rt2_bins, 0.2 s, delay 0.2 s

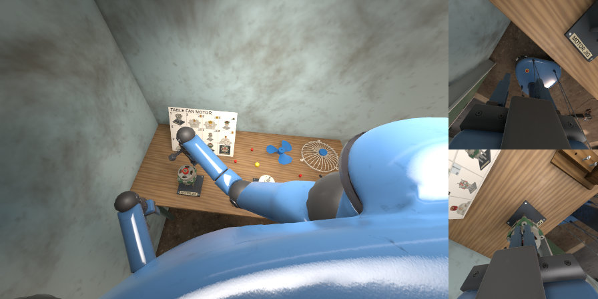R 526 -18 1006, 0 1 -100, -91 -42 0, 8. L 358 243 949, 0 0 -100, 2 -100 0, 52. Base. Camera 95 -24 1757, 50 -19 -84, -35 -94 0

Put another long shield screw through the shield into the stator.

0 128 128 124 128 128 128 255 128 128 128 128 128 128 113 128 128 128
